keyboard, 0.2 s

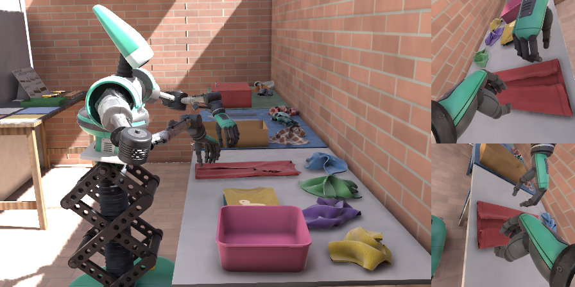R -56 526 1635, 1 100 2, 50 -2 87, 35, tips 15 22 125, 21 72 125, 4 72 126, -13 73 121, -28 75 109. L 29 496 1782, 3 100 -4, -55 5 84, 35, tips 15 -22 124, 21 -72 126, 4 -72 125, -12 -73 122, -28 -75 109. Base. Camera 600, -1 27 96, 100 2 0

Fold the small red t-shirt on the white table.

R> d2 f3 w1 e4 L> a29 f10 w4 i1 q4
